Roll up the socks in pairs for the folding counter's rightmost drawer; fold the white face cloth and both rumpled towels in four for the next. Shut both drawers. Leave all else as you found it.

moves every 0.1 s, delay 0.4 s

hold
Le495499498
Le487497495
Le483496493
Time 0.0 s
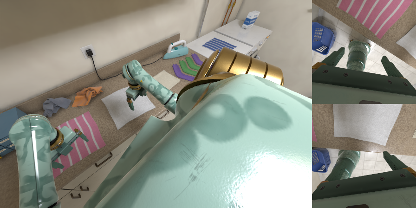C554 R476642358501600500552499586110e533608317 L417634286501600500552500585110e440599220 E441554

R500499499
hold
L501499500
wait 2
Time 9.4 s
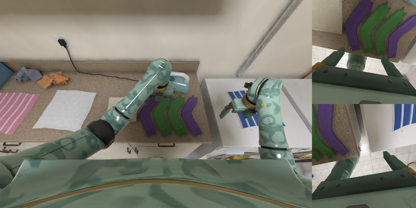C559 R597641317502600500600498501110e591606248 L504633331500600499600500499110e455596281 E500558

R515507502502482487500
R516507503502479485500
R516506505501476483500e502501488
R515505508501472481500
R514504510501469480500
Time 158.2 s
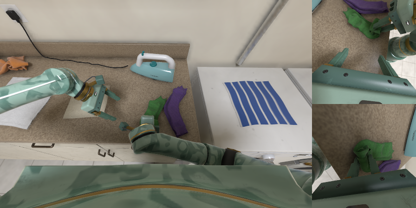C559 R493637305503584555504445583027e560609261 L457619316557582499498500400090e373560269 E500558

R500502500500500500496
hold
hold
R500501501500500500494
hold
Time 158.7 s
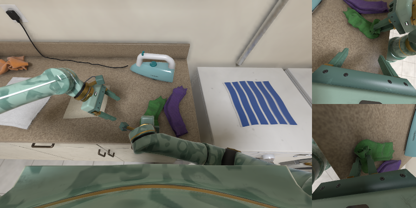C559 R493637306503584555504445583015e560609261 L457619316557582499498500400090e373560269 E500558

R501501500500500500494
R501500500500500500494
R500501499
hold
hold
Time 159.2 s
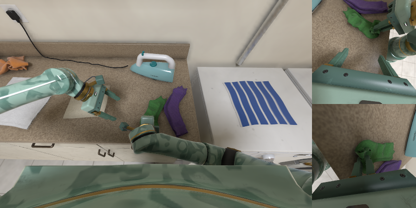C559 R493638306503583555504445583009e560608261 L457619316557582499498500400090e373560269 E500558

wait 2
Re503497509
Re506491522
Re508485532
Re507481536
Re505478536
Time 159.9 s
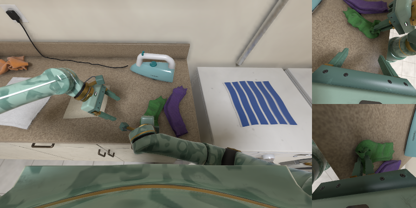C559 R493637306503583556504444583009e560608262 L457619316557582499498500400090e373560269 E500558

R500501499e503475536
R500501499498500500500e500472536
Re497469536
R500501499e494466534
R501499500497500500500e495473525
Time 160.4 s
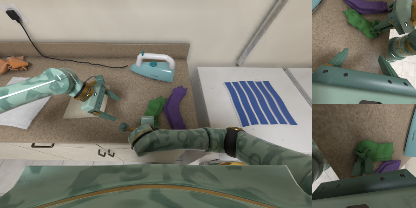C559 R493637306503583556504444583009e563598280 L457619316557582499498500400090e373560269 E500558

R501495501494501500500e499484514
R501490502490502501500
R501484503487502501500
R501480504485502501500
R500478505484502501500
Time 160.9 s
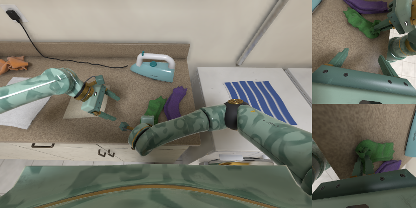C559 R493636306503585553505447585009e561585294 L457619316557582499498500400090e374560269 E500558

R500477507485502501500e503479514
R500477509487503501500e503476514
R501476511488503501500
R501476513489502501500
R500476514491501501500
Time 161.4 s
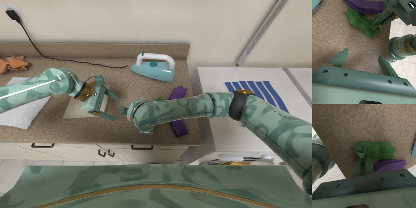C559 R493627308502596529509471595008e564577299 L457618316557582499498500400090e373560268 E500558

R500477515491502501500
R500476515491502501500
R500476514492502501500
R500476514493502501500
R499476514495502501500
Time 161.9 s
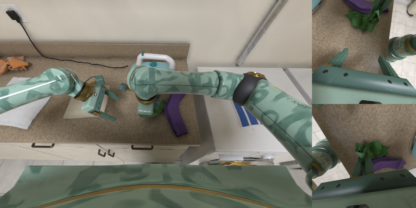C559 R493615315501599511513489599008e564567304 L457619316557582499498500400090e373561269 E500558

R499475515497502501500
R499475515e495484505
R498476514499501500500e494485504
R498477512499502500500e494484504
R499481510
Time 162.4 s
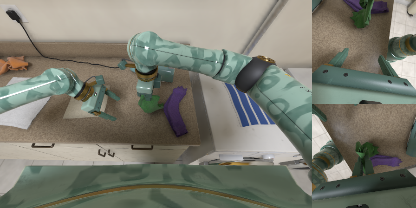C559 R493602323500600500516500599008e563557308 L457619316557582499498500400090e373561268 E500558

R499487507
R500492504
hold
R500499500
hold
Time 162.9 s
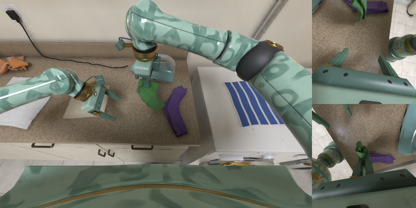C559 R492592329499600499518501598008e561549310 L457619316557582499498500400090e373560268 E500558

hold
hold
hold
hold
hold
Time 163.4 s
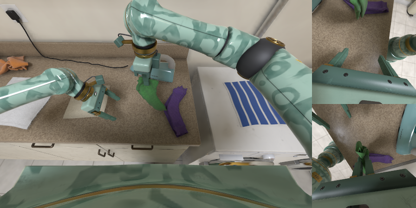C559 R492591330499600499518501598008e561549310 L457619316557582499498500400090e373560268 E500558

hold
hold
hold
hold
hold
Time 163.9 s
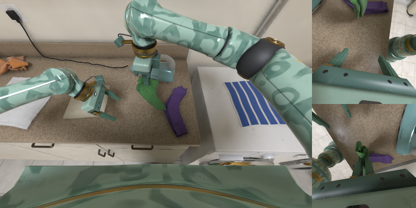C559 R492591330499600499518501598008e561549310 L457619316557582499498500400090e373560268 E500558

hold
hold
R500500503500498500500
R499501507500495500500
R497502511500491500500
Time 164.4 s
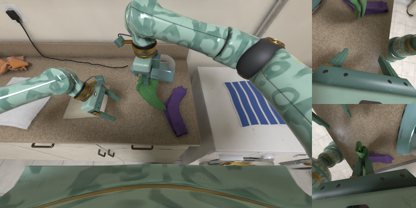C559 R492591330499600499518501598008e561549310 L457619316557582499498500400090e373560268 E500558

R496503514501488500500
R496504516501486500500
R496505515501486500500
R496506510501488500500
R496509503501490500500
R496512496501493500500
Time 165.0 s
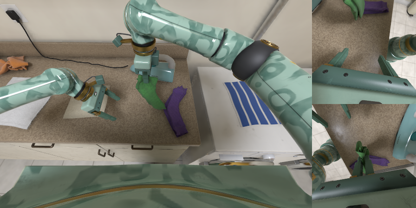C559 R491592335500600499504501600008e556551309 L457619316557582499498500400090e373560268 E500558

R497513490501496500500
R497514486500498500500e501514496
R498513484e502514496
R498512483499499500500
R499512483
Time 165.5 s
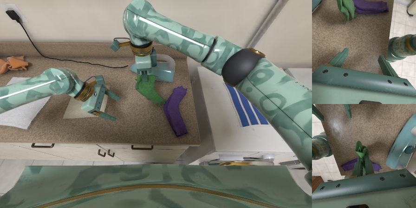C559 R489597337500600500486500599008e554556308 L457619316557582499498500400090e373560268 E500558

R499512483
R498511483
R498512483
R498512483
R498512483
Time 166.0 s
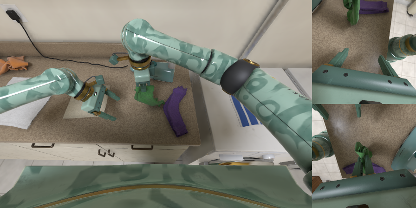C559 R488604329500600500485500599008e555562306 L457619316557582499498500400090e373560268 E500558

R498513484
R498514484
R498514484
R499513484
R499513485e500513494
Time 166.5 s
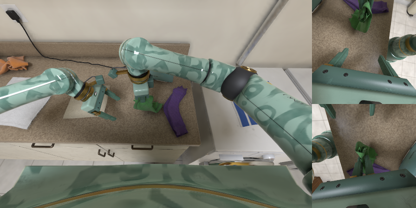C559 R487610321500600500485500599008e556566305 L457619316557582499498500400090e373560268 E500558

R498514485e499514493
R498514485499500500500
R498515486498501500500
R498516486497502499500
R498516487497502499500
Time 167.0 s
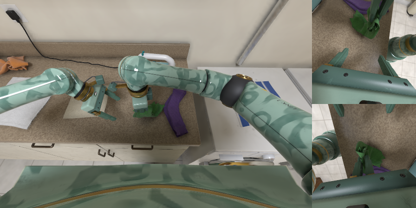C559 R486618313500600500485500599008e556572302 L457619316557582499498500400090e373560268 E500558

R498516487496502500500
R498515488495503500500
R499513491493504500500
R500510496490504500500
R501506500488504500500
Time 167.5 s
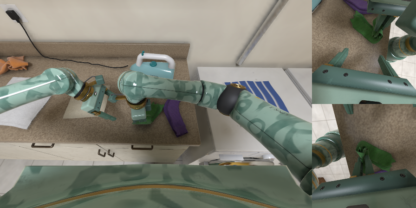C559 R484626306501600496488504599008e555578298 L457619316557582499498500400090e373560268 E500558

R501503503486505500500
R502501506484506500500
R502500507483506500500
R502500507484505500500
R502500507484505500500
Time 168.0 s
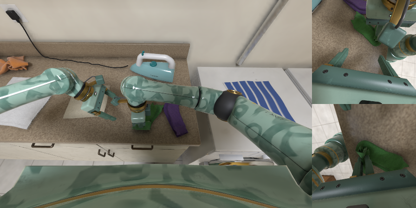C559 R484632303500598480495520598008e554580297 L457619316557582499498500400090e373560268 E500558

R502501508484506500500
R502503508484507501500
R503504508485507501500
R503505507485506501500
R502504507487506501500
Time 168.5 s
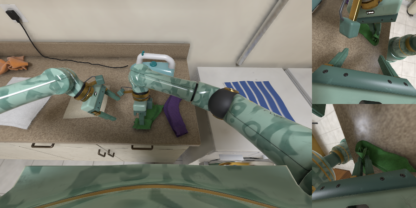C559 R485632307497588452504548588008e549577298 L457619316557582499498500400090e373560269 E500558

R501503506490505501500
R501502504493504501500
hold
R501500500
hold
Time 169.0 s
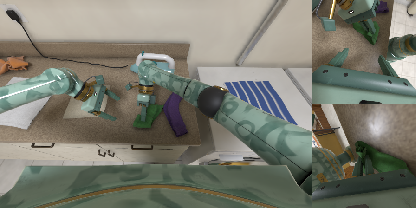C559 R486634311488572432512569571008e539575297 L457619316557582499498500400090e373560268 E500558

R501500500499500500500
hold
hold
hold
hold
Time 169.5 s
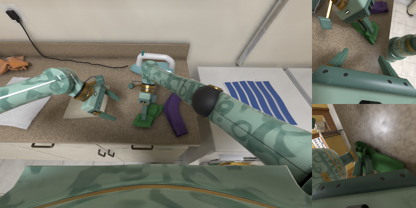C559 R487635312486569429513572568008e537574297 L457619316557582499498500400090e373560269 E500558

hold
R500499499500501500500
R501499499500502500500
R502500498500504500500
R503500498499506500500
R503500498499506500500
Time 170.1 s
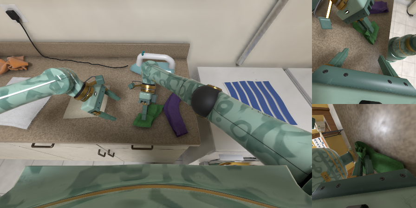C559 R487635312486569429513573567008e537574297 L457619316557582499498500400090e373560268 E500558

R503500498499505500500
R502500499500504500500
R501500499500503500500
R501500499
R501500499499501500500
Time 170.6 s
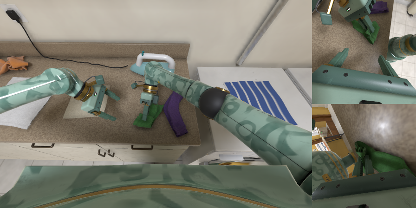C559 R488635311480569430519573566008e545577297 L457619316557582499498500400090e373560268 E500558

hold
hold
R500500500502500499505
R500500501505500499510
R501500501506500498500
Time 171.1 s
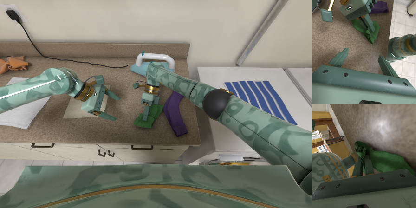C559 R488635311478568430521573565008e547578297 L457619316557582499498500400090e373560268 E500558

R501501501506500498497
R501501501506500498500
R501501501507501498505
R501500502508500498500
R501500503510500497505
